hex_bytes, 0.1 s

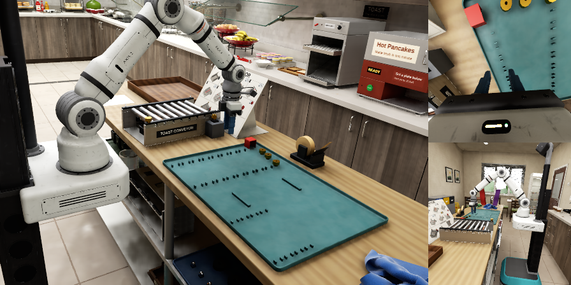R 88 518 1358, -1 100 0, 32 0 -95, 40. Base. Camera 635, 2 39 92, 100 -6 0

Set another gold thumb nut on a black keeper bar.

8E08AB8457FC7FE694A2B800800800
